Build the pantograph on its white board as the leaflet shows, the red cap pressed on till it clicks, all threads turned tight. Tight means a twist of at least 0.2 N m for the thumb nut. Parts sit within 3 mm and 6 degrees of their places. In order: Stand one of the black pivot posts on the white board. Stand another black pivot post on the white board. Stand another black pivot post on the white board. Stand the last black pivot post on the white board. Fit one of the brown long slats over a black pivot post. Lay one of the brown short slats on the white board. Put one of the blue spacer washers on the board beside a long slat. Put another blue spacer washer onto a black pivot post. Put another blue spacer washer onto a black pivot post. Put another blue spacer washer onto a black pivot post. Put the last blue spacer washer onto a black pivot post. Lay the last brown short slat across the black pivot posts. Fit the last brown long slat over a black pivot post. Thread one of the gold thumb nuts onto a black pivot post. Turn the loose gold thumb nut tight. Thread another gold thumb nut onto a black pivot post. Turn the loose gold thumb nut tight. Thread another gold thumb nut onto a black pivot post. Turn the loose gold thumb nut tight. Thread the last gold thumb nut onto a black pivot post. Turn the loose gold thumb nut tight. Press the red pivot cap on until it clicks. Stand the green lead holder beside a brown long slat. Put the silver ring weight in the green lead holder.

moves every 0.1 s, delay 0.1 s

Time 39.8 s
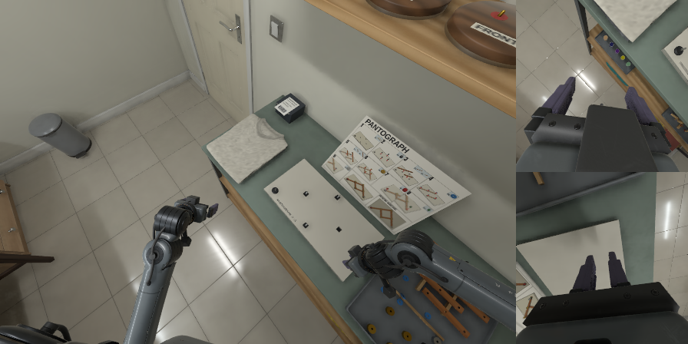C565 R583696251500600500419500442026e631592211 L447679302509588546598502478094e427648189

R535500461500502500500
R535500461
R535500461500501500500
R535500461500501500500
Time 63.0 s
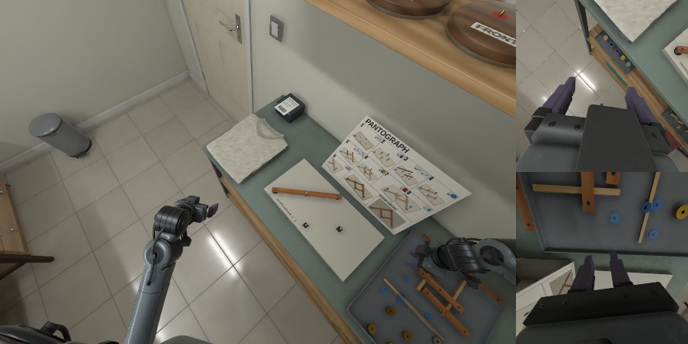C565 R638695254500600500439500421031e636581196 L447679302509588546598502478094e427648189

R541500466500507500500
R541500466500507500500
R539503468500507500500
R535505472500507500500
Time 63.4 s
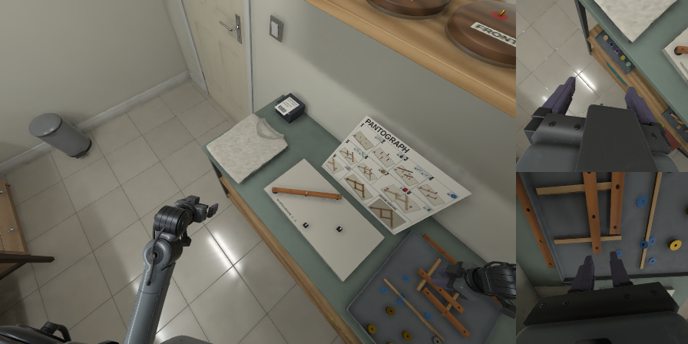C565 R657695239500600500431500428031e636577187 L447679302509588546598502478094e427648189

R527509478500506500500
R519512484500505499500
R510511492500504499500
R504508498
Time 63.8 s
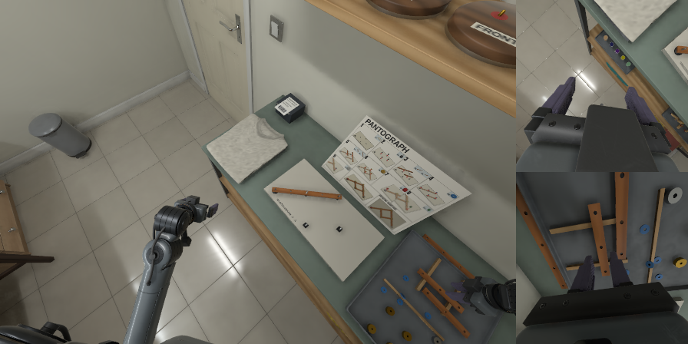C565 R668699230500600500425500434031e636578185 L447679302509588546598502478094e426648189

R500504500500501500500
hold
R500500500
hold
hold
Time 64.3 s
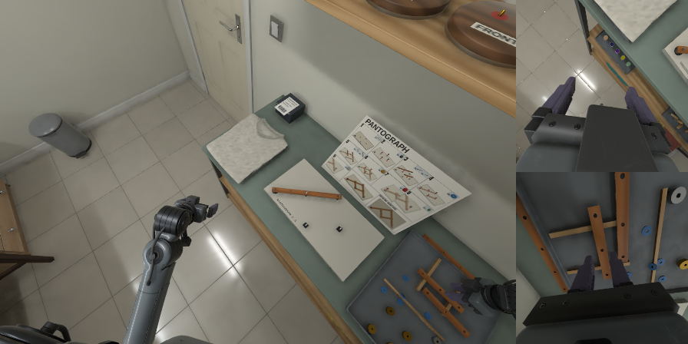C565 R668701230500600500424500436031e636579186 L447679302509588546598502478094e426648189

R500510500
R500519499
R499522499
R500520500
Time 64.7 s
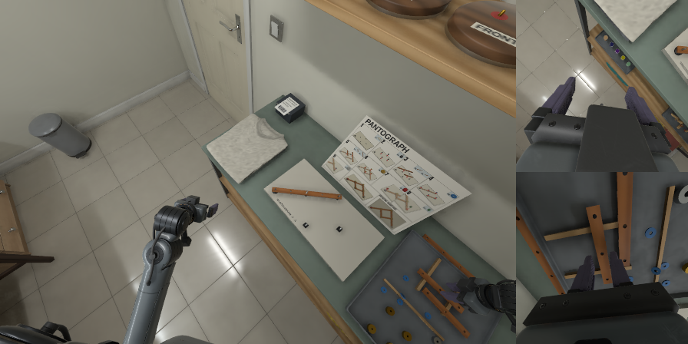C565 R668706230500600500424500436031e636581188 L447679302509588546598502478094e426648189

R500516501e499507512
R500510500
R501505501
hold
